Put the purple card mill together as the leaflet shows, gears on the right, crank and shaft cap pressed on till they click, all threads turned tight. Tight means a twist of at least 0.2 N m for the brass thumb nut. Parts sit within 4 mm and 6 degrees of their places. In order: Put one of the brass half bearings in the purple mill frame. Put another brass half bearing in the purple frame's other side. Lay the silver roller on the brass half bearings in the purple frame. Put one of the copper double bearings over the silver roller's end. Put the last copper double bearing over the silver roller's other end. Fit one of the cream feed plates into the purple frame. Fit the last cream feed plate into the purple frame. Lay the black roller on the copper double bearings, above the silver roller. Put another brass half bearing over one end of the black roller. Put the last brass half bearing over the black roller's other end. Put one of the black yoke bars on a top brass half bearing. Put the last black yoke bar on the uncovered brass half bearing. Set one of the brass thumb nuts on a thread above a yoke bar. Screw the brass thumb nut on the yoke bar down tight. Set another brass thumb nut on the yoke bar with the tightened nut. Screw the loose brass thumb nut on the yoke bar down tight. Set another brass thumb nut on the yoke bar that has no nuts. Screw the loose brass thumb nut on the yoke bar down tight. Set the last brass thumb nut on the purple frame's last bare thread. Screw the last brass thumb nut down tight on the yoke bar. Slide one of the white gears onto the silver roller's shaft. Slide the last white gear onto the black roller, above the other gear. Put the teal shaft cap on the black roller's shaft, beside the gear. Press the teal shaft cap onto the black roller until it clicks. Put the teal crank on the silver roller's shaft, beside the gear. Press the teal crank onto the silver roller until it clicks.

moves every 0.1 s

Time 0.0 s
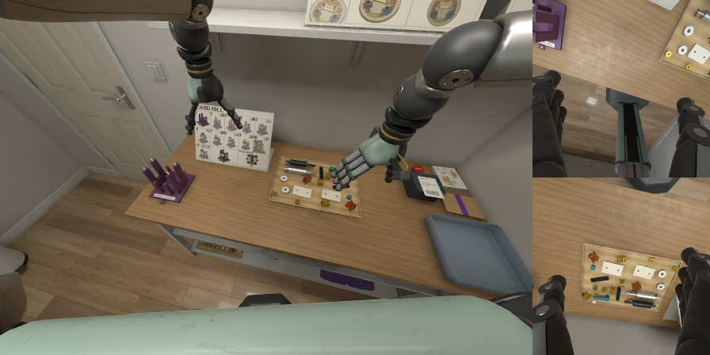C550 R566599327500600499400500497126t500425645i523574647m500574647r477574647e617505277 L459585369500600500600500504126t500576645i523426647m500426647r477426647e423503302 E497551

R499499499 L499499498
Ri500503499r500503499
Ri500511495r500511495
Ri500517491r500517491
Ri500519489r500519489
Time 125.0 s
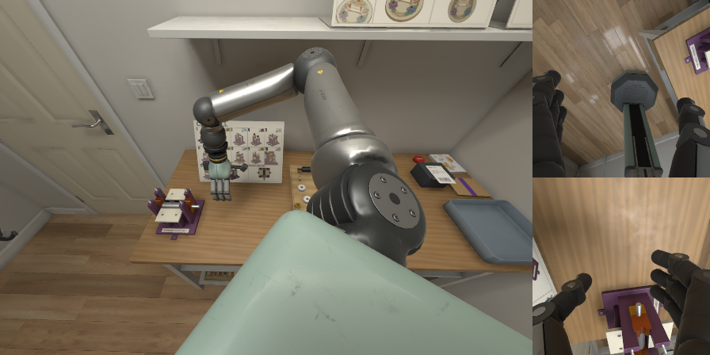C547 R463639357501599489497489401068t500456645i523542647m500542647r477542646e531540366 L361586273500600500560500580126t500576645i523426647m500426647r477426647e393503204 E446548

R563505495
R562506499501500499500
R561507505501500499500
R559507513502500499500
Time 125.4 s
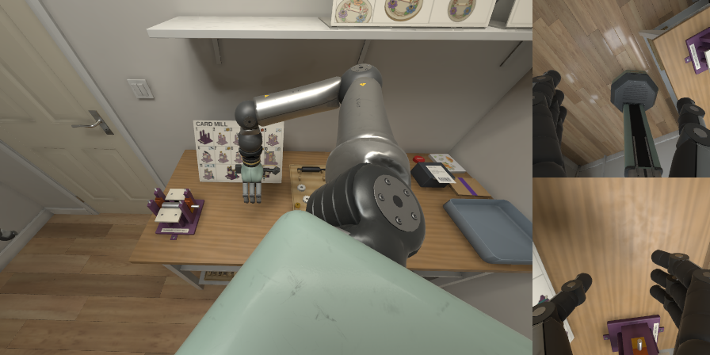C547 R490642357500600490498490400068t500456645i523542647m500542647r477542646e559549362 L361586273500600499560500580126t500576645i523426647m500426647r477426647e392503205 E446548

R556508521
R553509530502500500500
R549509537
R547509541502500499500e522506486
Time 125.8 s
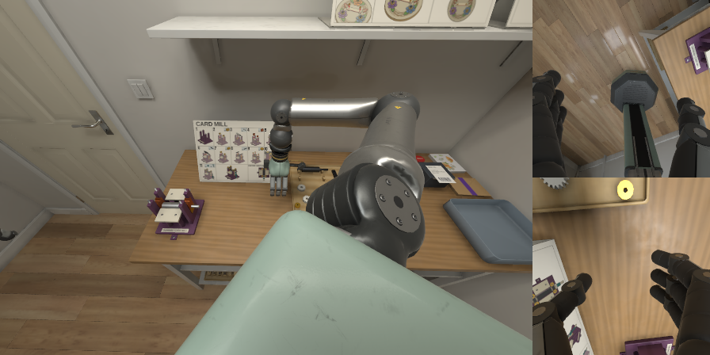C547 R513647370499600492498492400068t500456645i523542647m500542647r477542646e580559352 L361586273500600500560500580126t500576645i523426647m500426647r477426647e392503205 E446548

R545509544e514498491
R543509544502500499500
R543509544503500499500
R543509544
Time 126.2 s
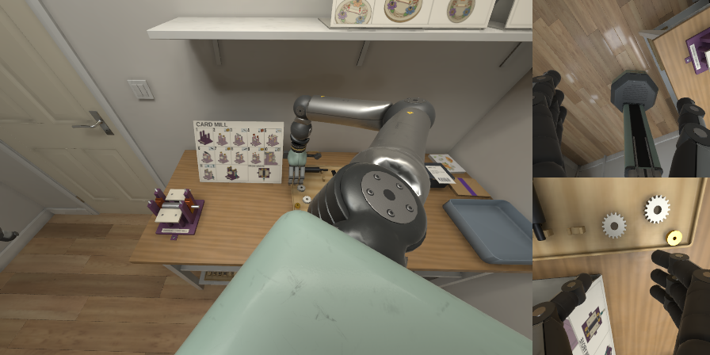C547 R532652389500600494498494400068t500456645i523542647m500542647r477542646e585560347 L361586273500600499560500580126t500576645i523426647m500426647r477426647e392503205 E446548

R544509545
R542509544502499500500
R539508541503499499500
R532506533
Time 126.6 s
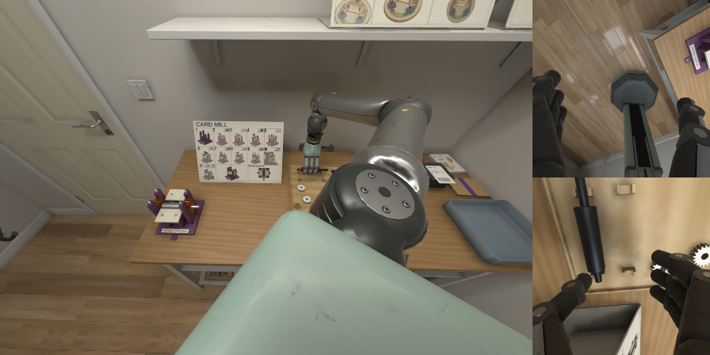C547 R551656408500600495499495400068t500456645i523542647m500542647r477542646e582559350 L361586273500600499560500580126t500576645i523426647m500426647r477426647e392503204 E446548

R522504523
R510501511502500500500
R502499503
R500498499
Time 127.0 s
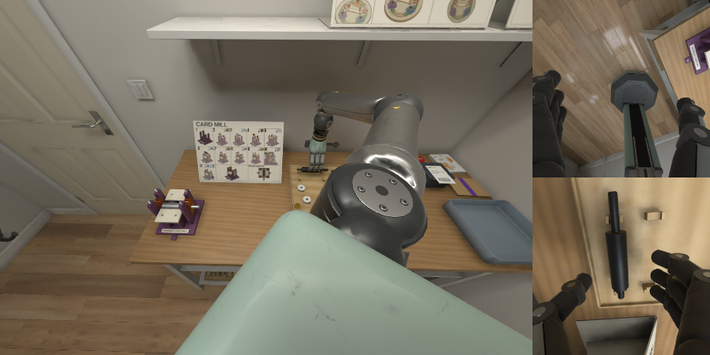C547 R557658415500600497499497400068t500456645i523542647m500542647r477542646e580559351 L361586273500600499560500580126t500576645i523426647m500426647r477426647e392503204 E446548

hold
hold
hold
R498499499
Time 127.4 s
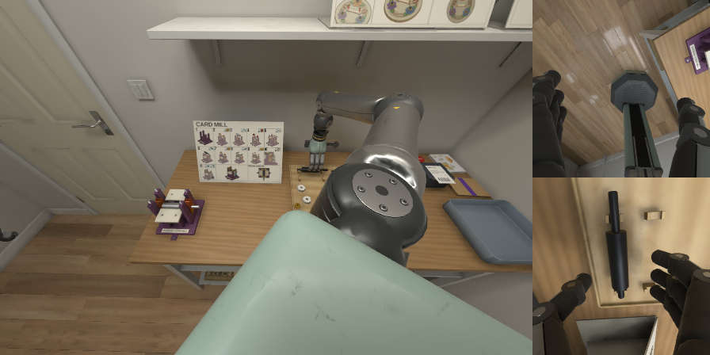C547 R557658415500600497498497400068t500456645i523542647m500542647r477542646e580559352 L361586273500600499560500580126t500576645i523426647m500426647r477426647e392503204 E446548

R498498499
hold
hold
hold
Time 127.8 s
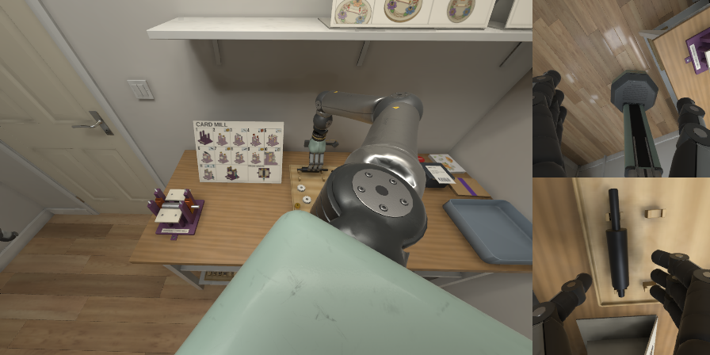C547 R557658415500600497499497400068t500456645i523542647m500542647r477542646e580559352 L361586273500600499560500580126t500576645i523426647m500426647r477426647e392503204 E446548

R500508499t500503500i500497500m500497500r500497500
R501516499t500506500i500493500m500493500r500493500
R501517499t500510500i500490500m500490500r500490500
R501515499t500512500i500489500m500489500r500488500
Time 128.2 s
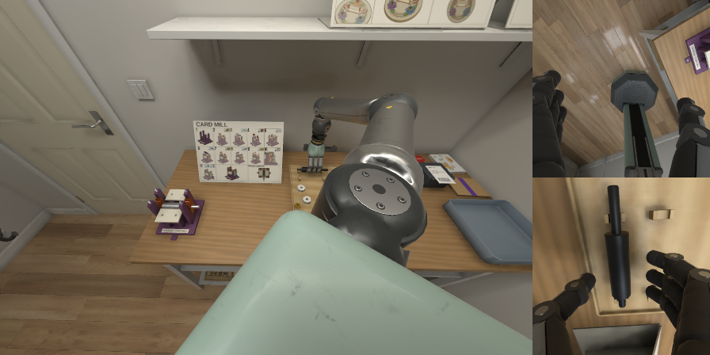C547 R557664415500600497499497400055t500462645i523535647m500535647r477535646e577559353 L361586273500600499560500580126t500576645i523426647m500426647r477426647e392503204 E446548

R501513499t500504500i500498500m500498500r500498500
R501512499t500515497i500492499m500493499r500493499
R500511498t500502500i500498500m500498500r500498500
R500510498t500504500r500498500
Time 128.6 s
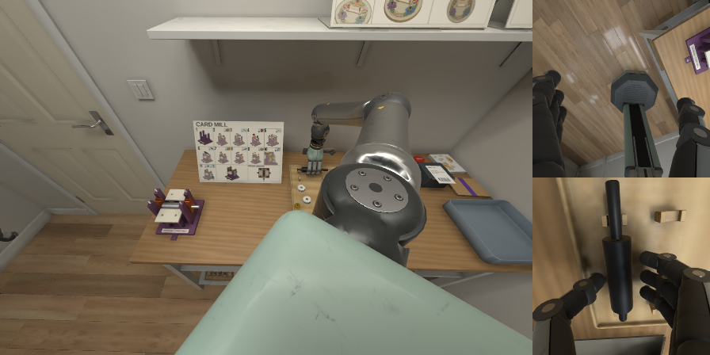C547 R557670415500600497498497400040t500471644i523529647m500529646r477529646e575560355 L361586273500600499560500580126t500576645i523426647m500426647r477426647e392503204 E446548

Rt500513497i500492499m500492499r500492499
R501500499t500499500i500499500m500498500r500499500
hold
hold
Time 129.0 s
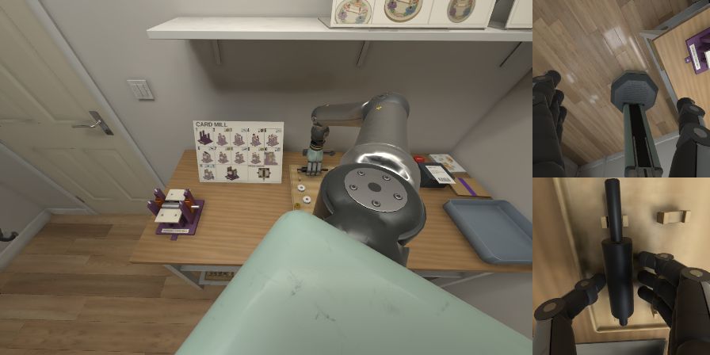C547 R557671415500600497498497400036t500472644i523527647m500527646r477527646e574560355 L361586273500600499560500580126t500576645i523426647m500426647r477426647e392503204 E446548

R500499498
Rm500501500
Rt500503500i500496500m500497500r500497500
Rt500507500i500493500m500493500r500494500
Rt500510500m500490500r500490500
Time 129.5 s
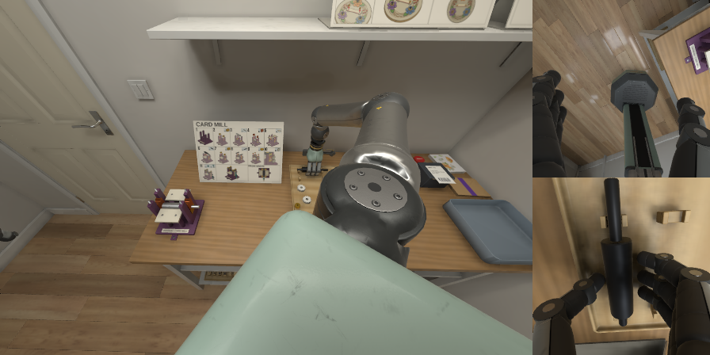C547 R557671415500600497498497400037t500472644i523526647m500526646r477527646e574560355 L361586273500600499560500580126t500576645i523426647m500426647r477426647e392503204 E446548

Rt500504500i500495500m500496500r500496500
Rt500499500i500495500m500496500r500496500
Rt500505498i500498499
Rt500518494i500492497m500491497r500492498
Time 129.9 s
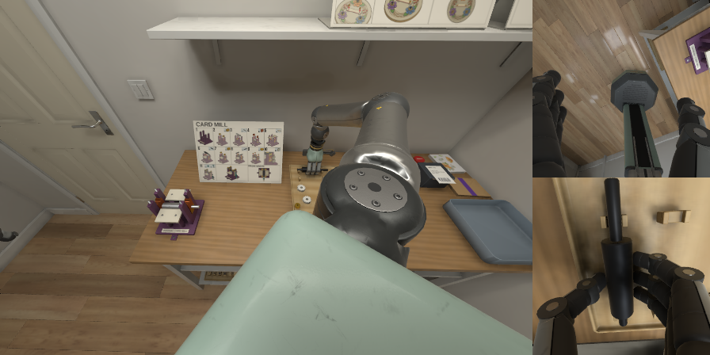C547 R557671415500600497498497400027t500475645i523520647m500520647r477520646e574560355 L361586273500600499560500580126t500576645i523426647m500426647r477426647e392503204 E446548

Rt500529487i500487495m500486495r500487495
Rt500531485i500485494m500484494r500485494
Rt500530485i500484494m500483494r500485494
R500497498t500529486
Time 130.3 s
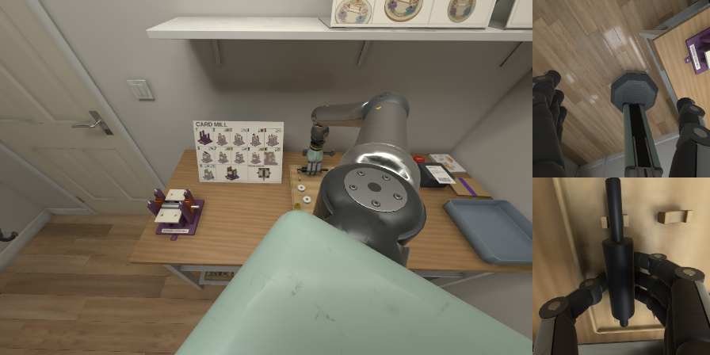C547 R557672415500600497498497400022t500479644i523519646m500518646r477518646e574560355 L361586273500600499560500580126t500576645i523426647m500426647r477426647e392503204 E446548

hold
Rr500485495
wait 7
R500486498
R498475496
R488474486t500528487i500485495m500484494
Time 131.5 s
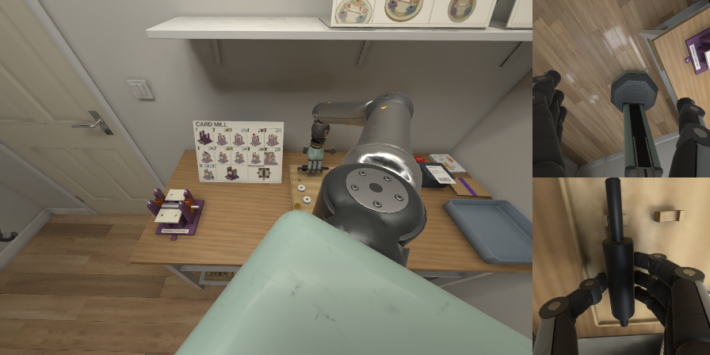C547 R557667414500600497498497400022t500479644i523519646m500519646r477518646e577559353 L361586273500600499560500580126t500576645i523426647m500426647r477426647e392503204 E446548

R477478473
R467485462e515502489
R461491455e511505492
R459494452499500501500e508504493
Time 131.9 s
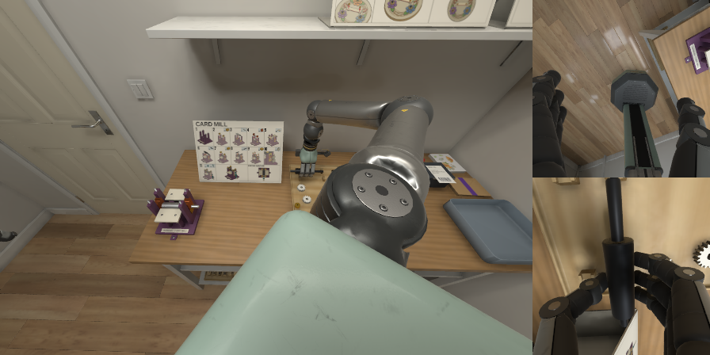C547 R543661400501600498499498400022t500479644i523519646m500519646r477518646e584559348 L360586273500600499560500580126t500576645i523426647m500426647r477426647e392503204 E446548

R458494452
R458493453t500527488
R456491454
R453487458
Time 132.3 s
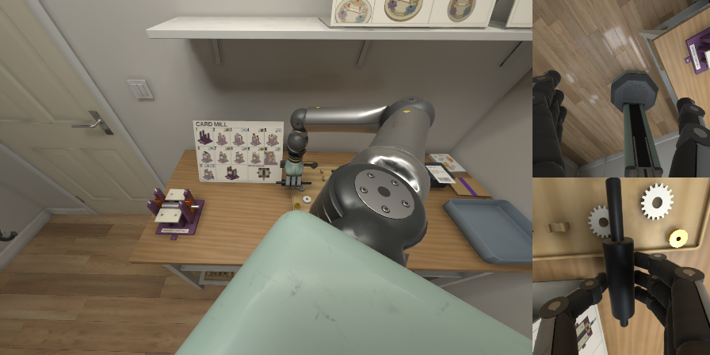C547 R525659380500600498499498400022t500479644i523519646m500519646r477518646e584559348 L361586273500600499560500580126t500576645i523426647m500426647r477426647e392503204 E446548

R451484463
R448479470
R447475477499500501500
R445471483
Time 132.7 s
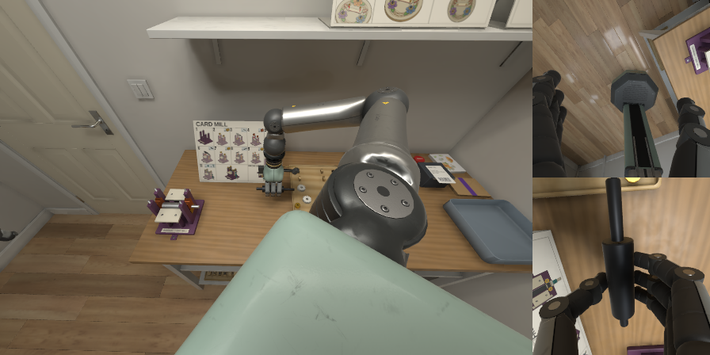C547 R506653368500600497499497400022t500479644i523519646m500519646r477518646e571557357 L361586273500600499560500580126t500576645i523426647m500426647r477426647e392503204 E446548

R446469487e452484521
R446468488e448478518
R445467489e445471514
R446467489e443465508
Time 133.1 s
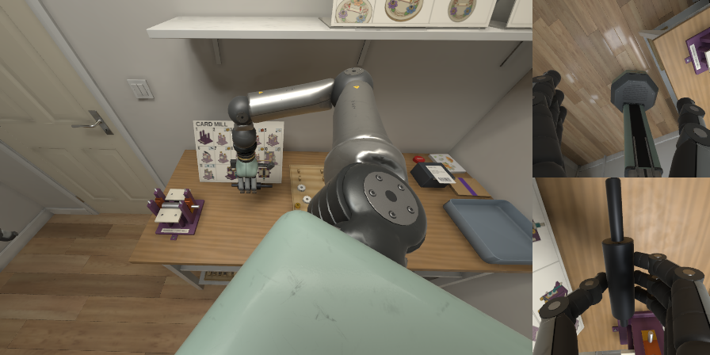C547 R479638363500600497498497400022t500479644i523519646m500519646r477518646e549548365 L361586273500600499560500580126t500576645i523426647m500426647r477426647e392503204 E446548

R445468490e444464503
R445472490e443472499
R443476489e442480496
R441484487e439480490
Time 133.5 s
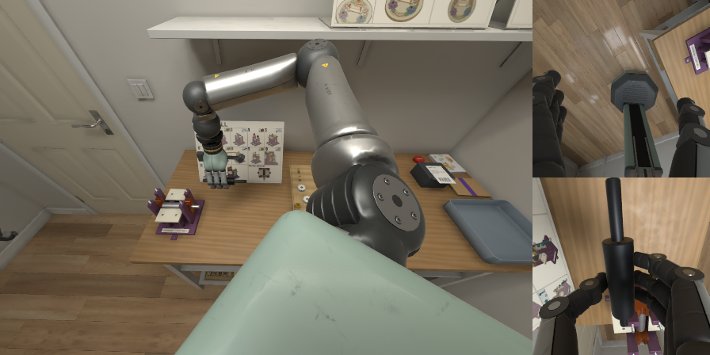C547 R454627359500600497498497400022t500479644i523519646m500519646r477518646e525535365 L361586273500600499560500580126t500576645i523426647m500426647r477426647e393503204 E446548

R441490487e438482485
R440496488e439492483
R440501487e439501480
R442505487t500526488i500486495e441508477
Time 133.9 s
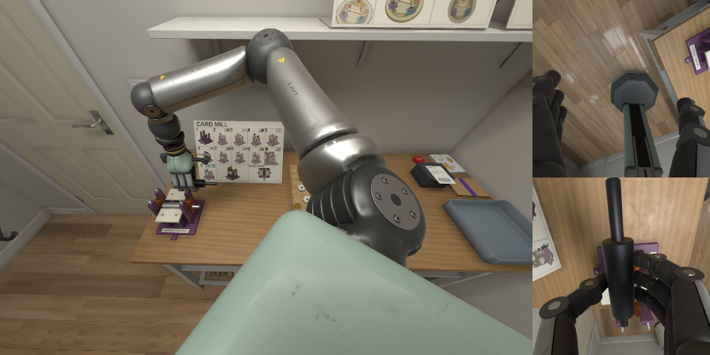C547 R428626354501600497498497400022t500479644i523519646m500519646r477518646e499531358 L361586273500600499560500580126t500576645i523426647m500426647r477426647e393503204 E446548

R444506488e444509473
R456505490e455509475
R471502493e468507480
R487499496e483505489
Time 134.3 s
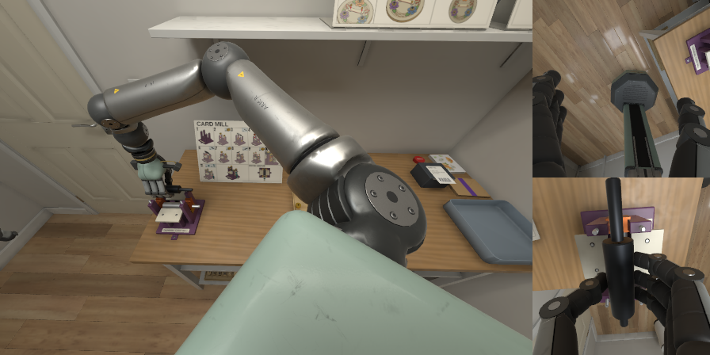C547 R409629350501600497498497400022t500479644i523519646m500519646r477518646e480534348 L361586273500600499560500580126t500576645i523426647m500426647r477426647e394503204 E446548

Re494502496
R502497500500501501500
hold
R501499500
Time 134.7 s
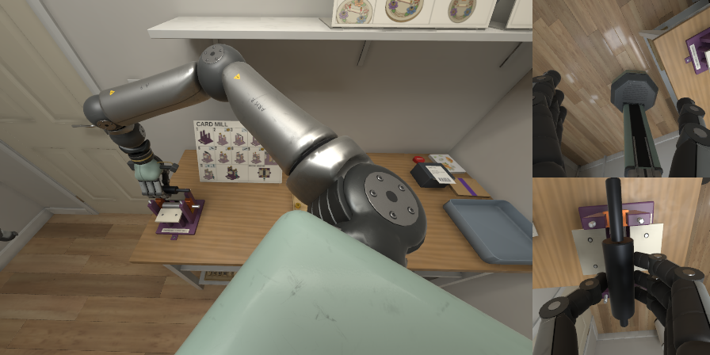C547 R407629350500600497497497400022t500479644i523519646m500519646r477518646e479535348 L361586273500600500560500580126t500576645i523426647m500426647r477426647e393503204 E446548

R501505500
R502511499500500499500
R503516499
R502517499
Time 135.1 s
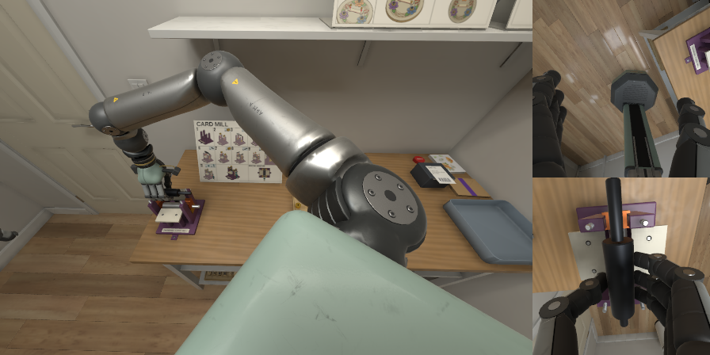C547 R407634350501600496497497400022t500479644i523519646m500519646r477518646e478538348 L361586273500600500560500580126t500576645i523426647m500426647r477426647e393503204 E446548

R502517500
R502514499
R502507499
hold
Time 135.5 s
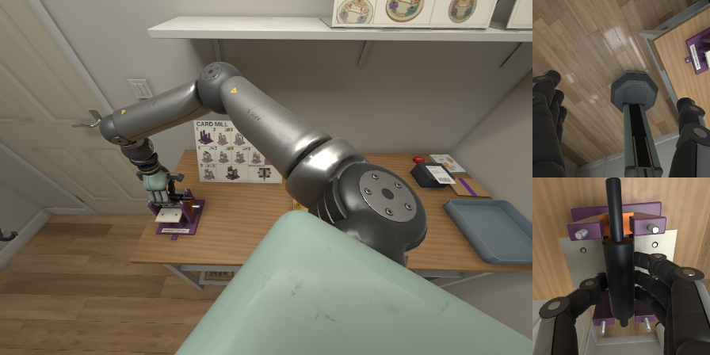C547 R407642350501600496498496400022t500479644i523519646m500519646r477518646e477542348 L361586273500600499560500580126t500576645i523426647m500426647r477426647e393503204 E446548

hold
hold
R501497499500500499500
hold
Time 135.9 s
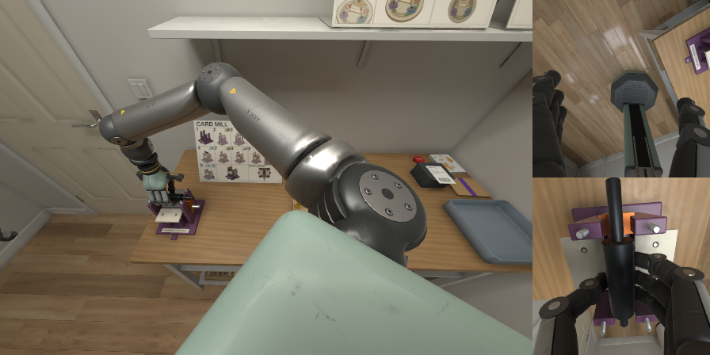C547 R407641350501600496497497400022t500479644i523519646m500519646r477518646e476542348 L361586273500600500560500580126t500576645i523426647m500426647r477426647e393503204 E446548

R500499498
R500500498500499499500
R501501498
R501503498
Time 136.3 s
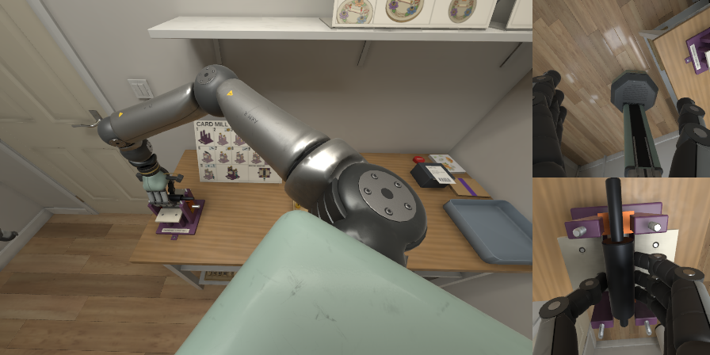C547 R407643350503600496498496400022t500479644i523519646m500519646r477518646e475543347 L361586273500600500560500580126t500576645i523426647m500426647r477426647e393503204 E446548

R502504499
R502504499
R502505499
R501505499
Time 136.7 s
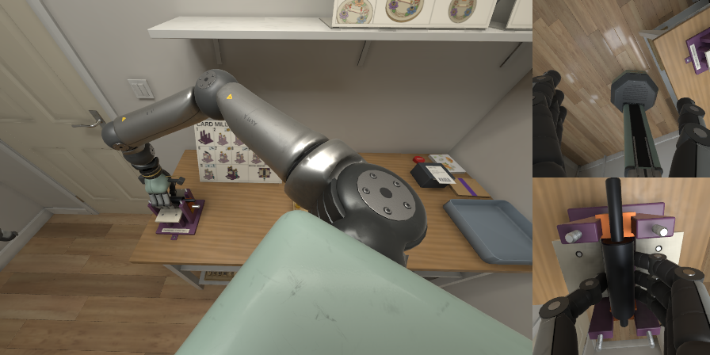C547 R407646350503600496498496400022t500479644i523519646m500519646r477518646e475545347 L361586273500600499560500580126t500576645i523426647m500426647r477426647e393503204 E446548

hold
hold
hold
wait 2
R503497499
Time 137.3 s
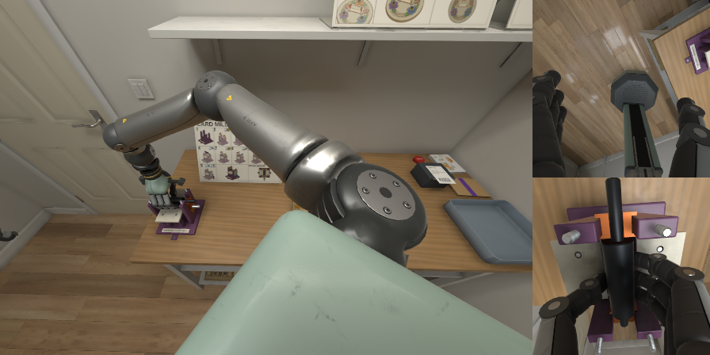C547 R407647350502600496498496400022t500479644i523519646m500519646r477518646e475546347 L361586273500600500560500580126t500576645i523426647m500426647r477426647e393503204 E446548

hold
hold
hold
R502499499t500513495i500493498m500491497r500492497
Rt500501500i500499500m500499500r500499500
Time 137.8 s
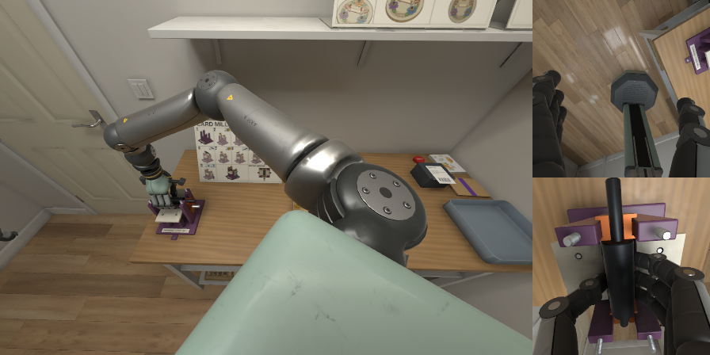C547 R407647350502600496498496400022t500479644i523519646m500519646r477518646e475546347 L361586273500600500560500580126t500576645i523426647m500426647r477426647e393503204 E446548

Rt500499500i500501500m500501500r500501500
hold
Rt500500499i500501500m500501500r500501500
R501498499i500501500m500501500r500501500
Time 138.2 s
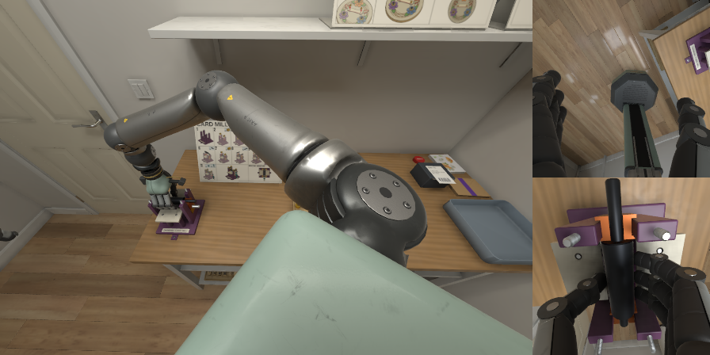C547 R407647350502600496498496400027t500476644i523521647m500521647r477520646e475546347 L361586273500600500560500580126t500576645i523426647m500426647r477426647e393503204 E446548

R501491499t500496500i500505500m500505500r500505500
R501483499t500493500i500507500m500508500r500507500
R502474499t500493501i500505500e500484497
R502470499t500496501i500503500m500504500
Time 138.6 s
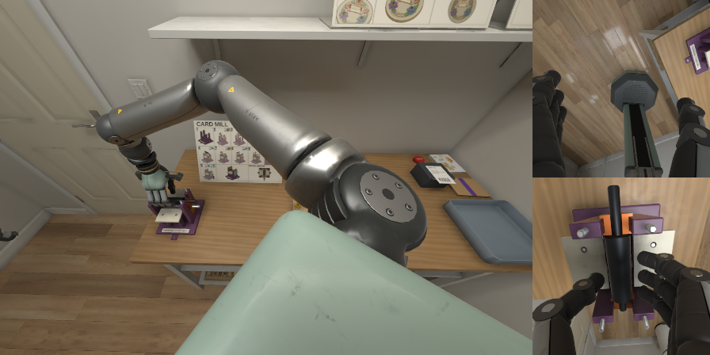C547 R407638350502600497498497400040t500470645i523527647m500528647r477527646e476541347 L361586273500600500560500580126t500576645i523426647m500426647r477426647e393503204 E446548

R501474499t500499501m500501500
R501481499
R501490500t500501500
hold
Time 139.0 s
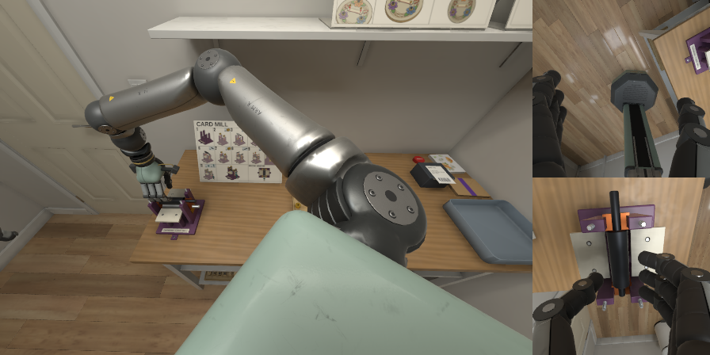C547 R407632350502600496498496400040t500470645i523528647m500528647r477527646e477536347 L361586273500600500560500580126t500576645i523426647m500426647r477426647e393503204 E446548

hold
hold
Ri500501500r500501500
Rt500493502i500511502m500506502r500512503
Rt500479504i500531502m500521503r500535502
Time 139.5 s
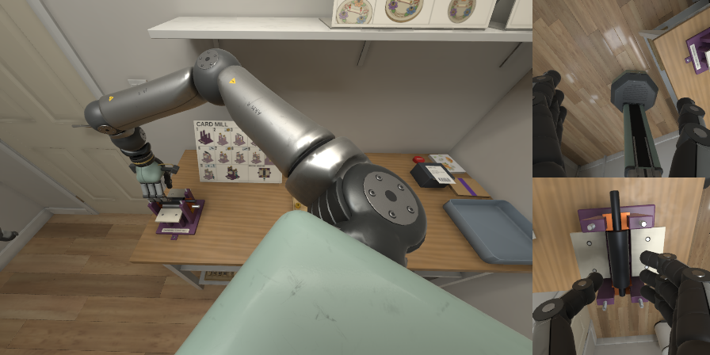C547 R407632350503600496498496400045t500468646i523533648m500531648r477533648e477536347 L361586273500600500560500580126t500576645i523426647m500426647r477426647e393503204 E446548

Rt500463503i500560491m500536502r500554495
Rt500464499i500557486m500539498r500556486
Rt500470496i500540485m500528496r500543481
Rt500482495i500521487r500523486
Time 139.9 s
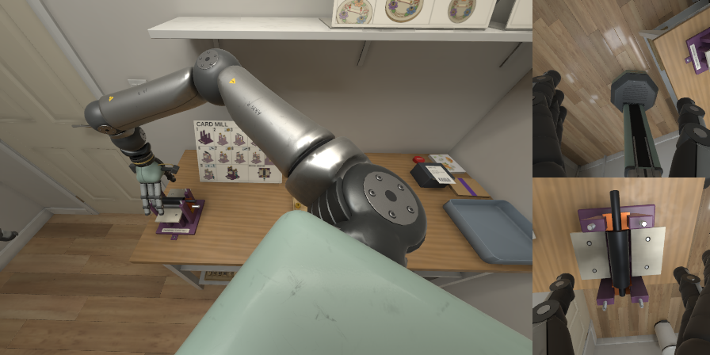C547 R407632350503600496498496400123t500431647i523593636m500571648r477595636e477536347 L361586273500600500560500580126t500576645i523426647m500426647r477426647e393503204 E446548

Ri500512491r500511491
Rt500496498r500506494
R504499500t500500499m500498500r500504496
R514498503500503500500t500504500m500495500
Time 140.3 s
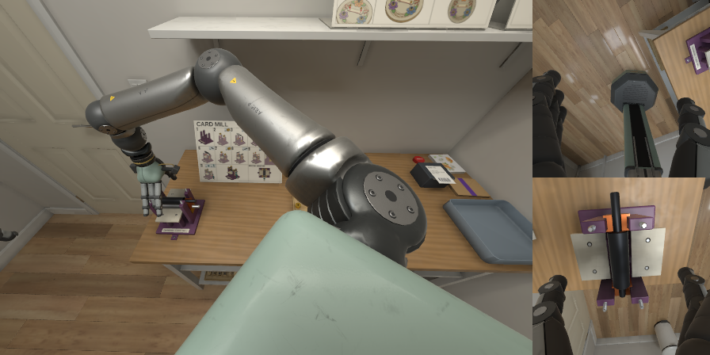C547 R408632350503600496498496400126t500426645i523602630m500572647r477599632e477536347 L361586273500600500560500580126t500576645i523426647m500426647r477426647e393503204 E446548

R528496506500506501500t500507500m500491500
R544496511500510501500t500510500m500490500
R556497514500513500500t500511500m500490500
R561504512500515500500t500509500m500490500e553501525
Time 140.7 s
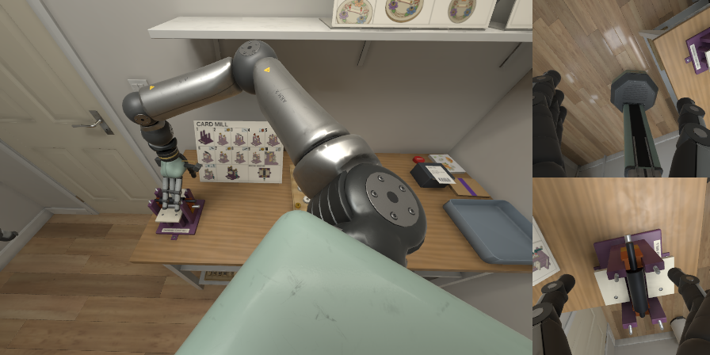C547 R428631355501600497481497402106t500437645i523602629m500560647r477599632e494535357 L361586273500600500560500580126t500576645i523426647m500426647r477426647e393503204 E446548

R561513506500515500500t500507500m500489500
R556525499500514500500t500506500m500489500
R550533495500514500500t500506500m500489500
R549536495500515500500t500507499m500489500
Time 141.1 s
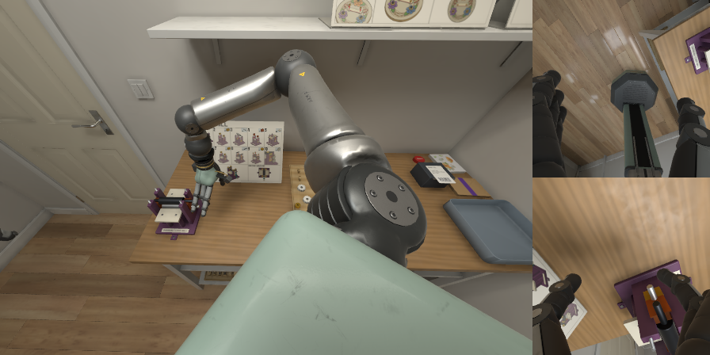C547 R451643355500600497460497408086t500444646i523602629m500548647r477599632e517541366 L361586273500600499560500580126t500576645i523426647m500426647r477426647e393503204 E446548

R552533497500515500500t500508499m500489500
R557527502499515500500t500508500m500488500e547516503
R559518508500515500500t500508500m500488500
R559509514500515500500t500509500m500488500
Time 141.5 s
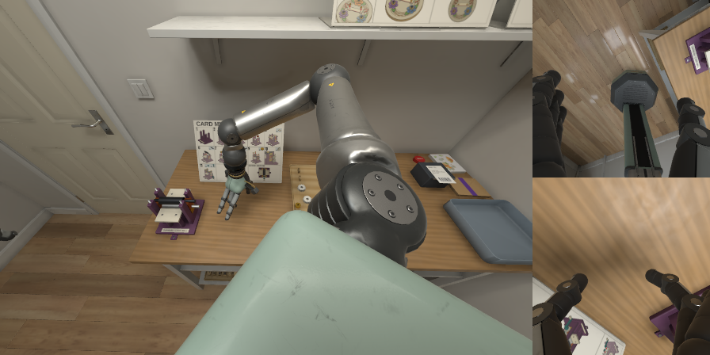C547 R476654358499600497440497420064t500452645i523602629m500534647r477599632e539548367 L361586273500600499560500580126t500576645i523426647m500426647r477426647e393503204 E446548

R561504518500514500500t500509500m500489500
R559500520501514500500t500509500m500495500
R559499521501514499500t500509500m500496500
R559498521500513499500t500510500
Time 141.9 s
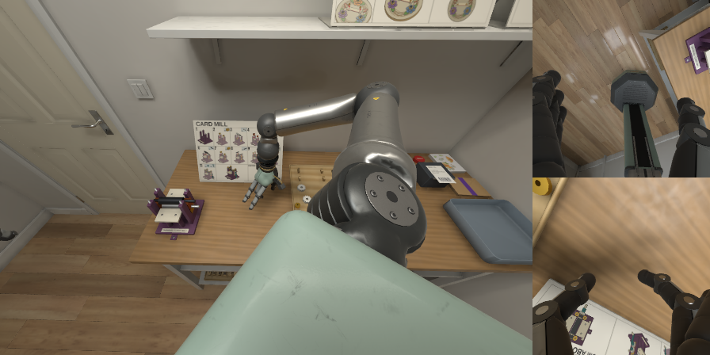C547 R502655367498600497424497435047t500462645i523602629m500527647r477599632e568555359 L361586273500600499560500580126t500576645i523426647m500426647r477426647e392503205 E446548

R558498521500513499500t500511500
R560499521501514499500t500503499m500494498e544511470
R560499521501514499500t500513497i500496503m500479493r500501499e537503471
R560499521501514499500t500503500i500501500m500501500r500504497e530493474
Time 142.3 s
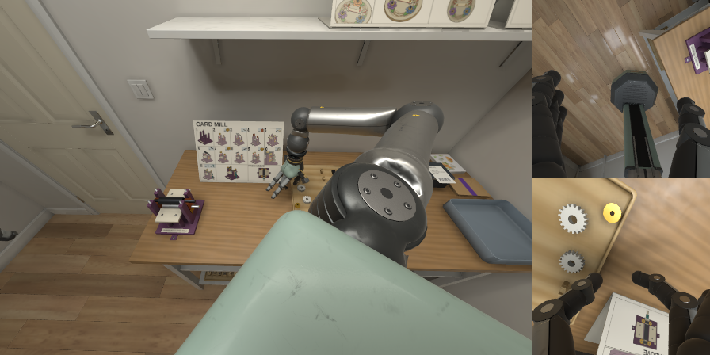C547 R528655376497600498412497452026t500471644i523600631m500515644r477598633e588561345 L361586273500600499560500580126t500576645i523426647m500426647r477426647e392503205 E446548

R560498521501514500500t500502500m500502501e525488476 Le501500503
R559498521501514500500t500500501m500511503e521488479
R560498521501514499500r500504496e516489481
R559498521501514499500r500503497
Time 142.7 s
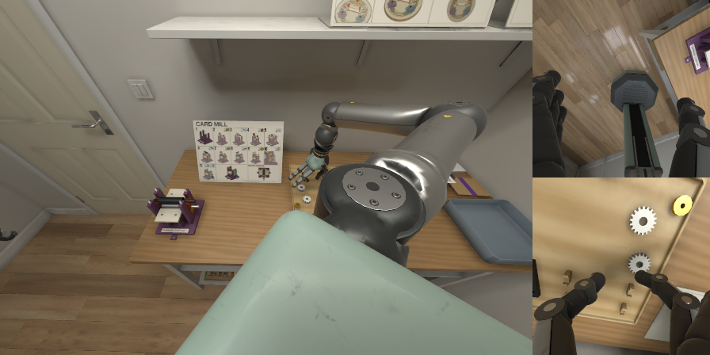C547 R554654386497600499404497472034t500472645i523602629m500524646r477600631e598555334 L361586273500600499560500580126t500576645i523426647m500426647r477426647e392503205 E446548

R559498521500514500500t500501500
R559498521500514500500r500502498
R560499521501514499500
R558499520501513499500e501502501
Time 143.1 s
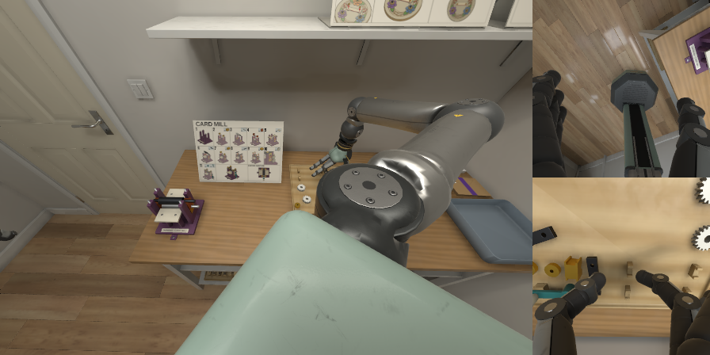C547 R580654396497600499400497493034t500473645i523602629m500525646r477600632e601553331 L360586273500600499560500580126t500576645i523426647m500426647r477426647e392503205 E446548

R556498518501513500500
R543498514501510500500
R531499510500507499500
R515499505500504499500
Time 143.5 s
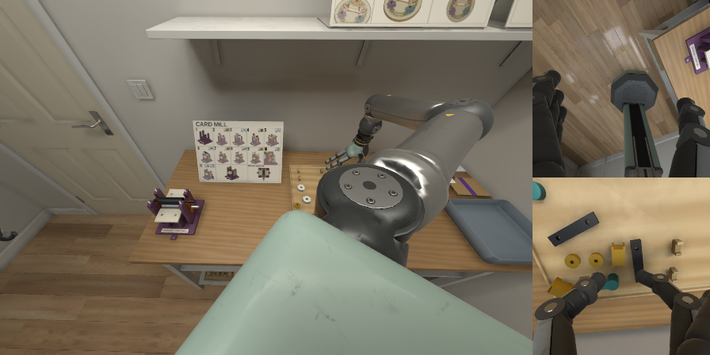C547 R597654402496600500400496507034t500473645i523602629m500525646r477599632e599554333 L360586273500600499560500580126t500576645i523426647m500426647r477426647e392503205 E446548

hold
hold
hold
hold
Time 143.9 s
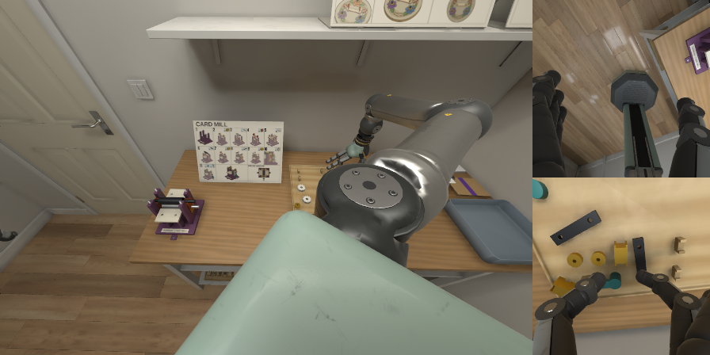C547 R597654402497600500400497507034t500473645i523602629m500525646r477599632e599554333 L360586273500600499560500580126t500576645i523426647m500426647r477426647e392503205 E446548

hold
hold
R499499498
R499499498
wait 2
